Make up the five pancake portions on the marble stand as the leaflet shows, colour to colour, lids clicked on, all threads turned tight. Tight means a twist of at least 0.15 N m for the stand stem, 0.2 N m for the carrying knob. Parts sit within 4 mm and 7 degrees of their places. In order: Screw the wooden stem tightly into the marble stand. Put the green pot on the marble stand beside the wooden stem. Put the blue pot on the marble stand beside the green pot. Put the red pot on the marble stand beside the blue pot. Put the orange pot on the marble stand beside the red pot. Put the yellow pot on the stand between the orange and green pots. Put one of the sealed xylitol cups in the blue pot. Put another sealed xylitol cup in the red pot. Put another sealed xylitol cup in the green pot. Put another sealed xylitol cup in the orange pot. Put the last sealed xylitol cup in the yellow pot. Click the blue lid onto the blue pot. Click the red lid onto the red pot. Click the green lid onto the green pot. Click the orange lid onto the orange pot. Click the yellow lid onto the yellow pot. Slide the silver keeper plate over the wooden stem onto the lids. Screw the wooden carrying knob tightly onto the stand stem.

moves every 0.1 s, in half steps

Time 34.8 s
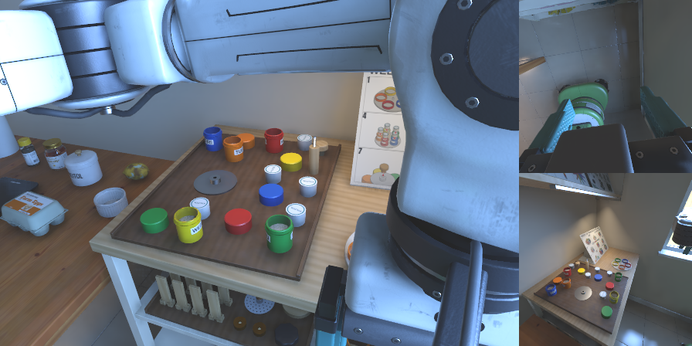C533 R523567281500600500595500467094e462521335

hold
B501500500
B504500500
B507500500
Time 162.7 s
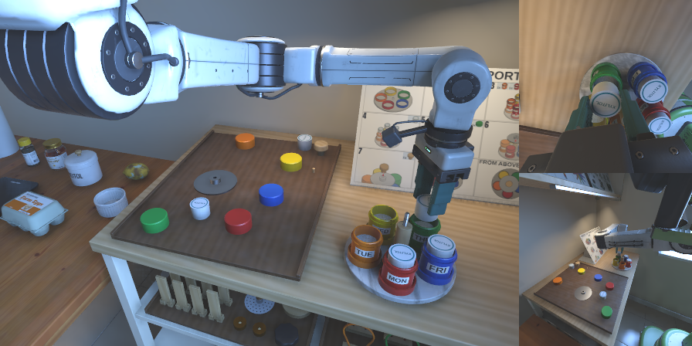C533 R574608384500600500512500401041e499550419

hold
hold
hold
R500512500
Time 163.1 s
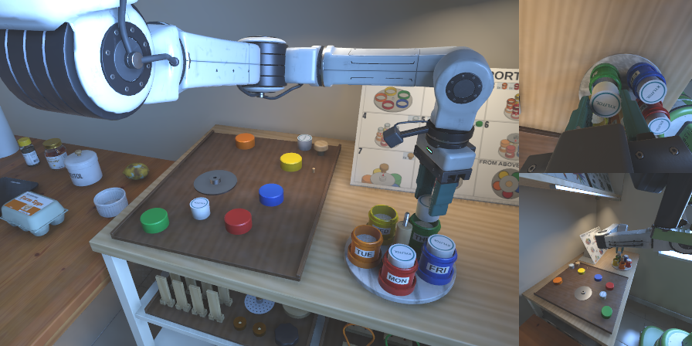C533 R575608384500600500512500401041e500550419

R500524500
R498528499
R500526500
R500522500
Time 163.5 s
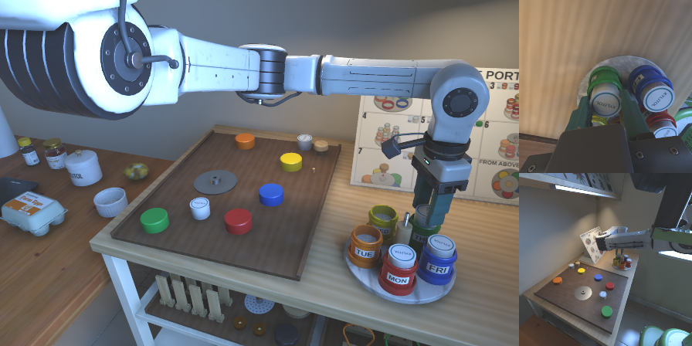C533 R575614384500600500512500401041e499553418

R500518500
R500510500
R500504500
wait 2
R500502500500500500515
hold
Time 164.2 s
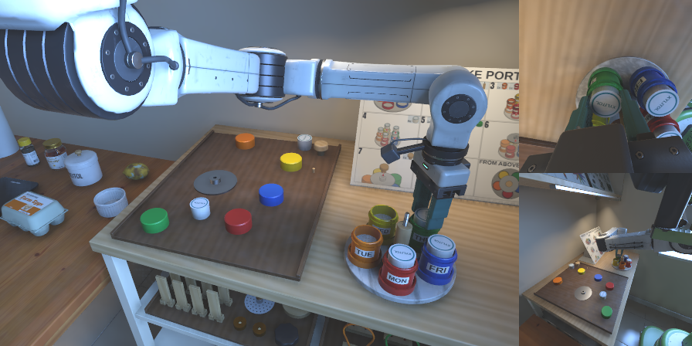C533 R575616384500600500512500401041e499554417

hold
hold
hold
R498498499
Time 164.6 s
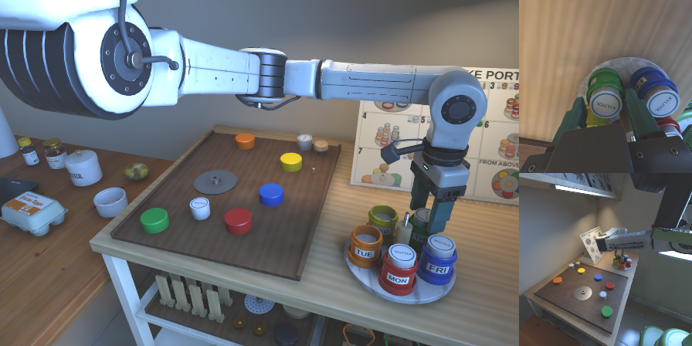C533 R575616384500600500512500401056e499554417

R498494499
R500486500
R499470502e500480507
R495446501e500468512
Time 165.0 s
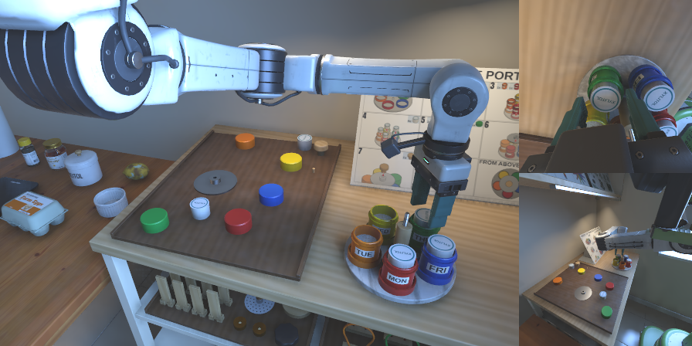C533 R574613384500600500512500401056e499552418

R481436505e487468518
R463444508500498500500e470476522
R439462517e446490528
R417482522e422500532
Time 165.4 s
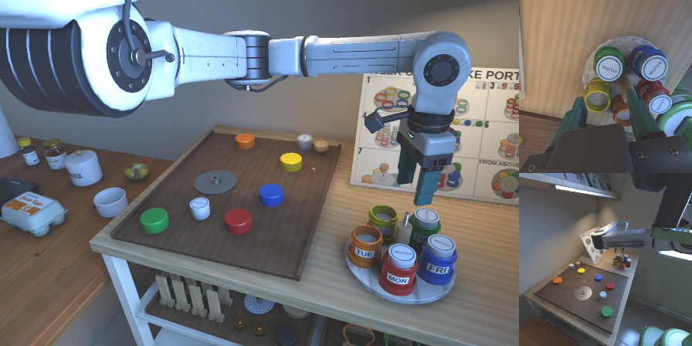C533 R564601387500600500513500401056e493547423

R401496524499498502500e406506532
R396500526e399504528
R396500526
R395500528500498500500
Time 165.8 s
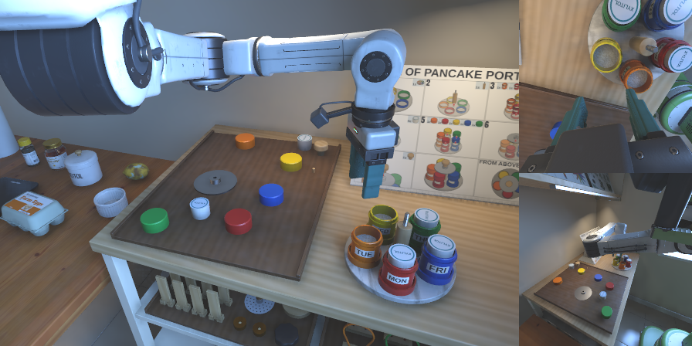C533 R545601391500600500514500401056e472548429

R393500527
R393500527499498502500
R393500527499498502500e382494494
R395500528e379488488
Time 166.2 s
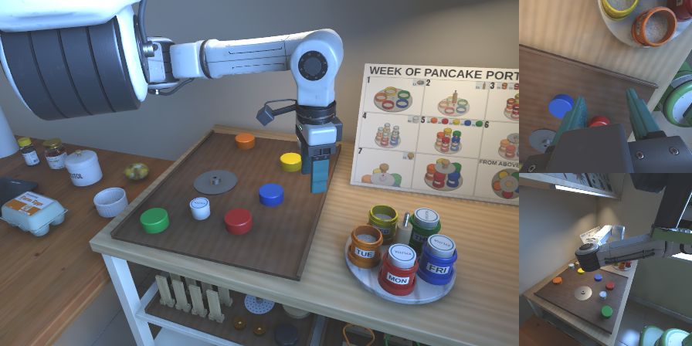C533 R520601398501600500515500401056e446549429

R395498528499498502500
R396500526
R395506528502498501500
R395516528502498501500
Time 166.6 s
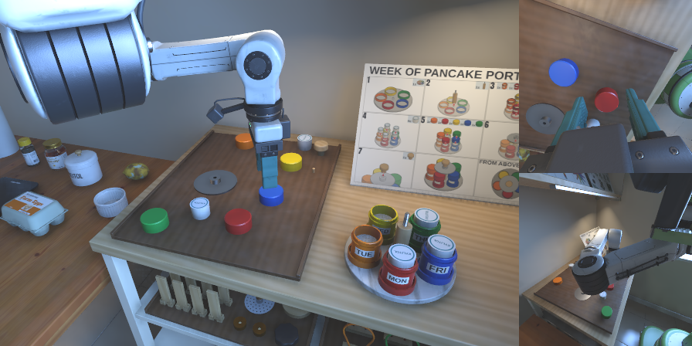C533 R498602404501600501517500401056e420548422

R398530525499498502500e384490437
R404546524499498502500
R406554525
R408556524500498500500
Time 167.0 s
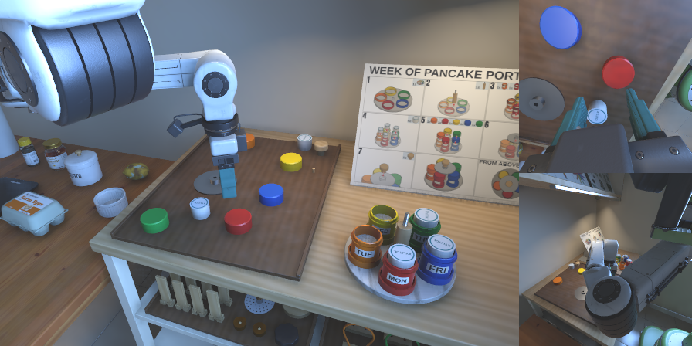C533 R477612409500600500518500402056e397547407

R414550523
R423540519500498500500
R442526514
R467512508
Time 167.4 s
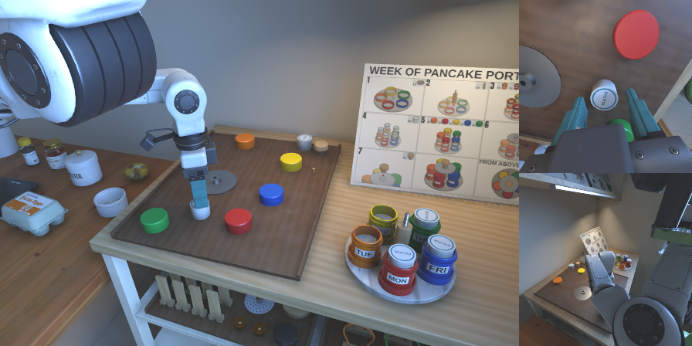C533 R463620413500600500519500402056e384547393

R486504503
hold
hold
hold
R500510500
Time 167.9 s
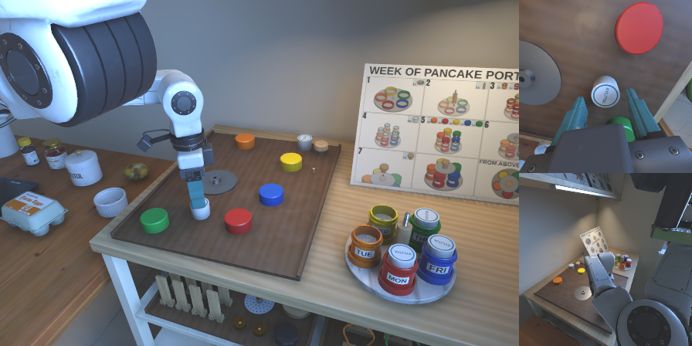C533 R462620413500600500519500402056e383547391

R500520500
R501526498
R500524500
R502516501
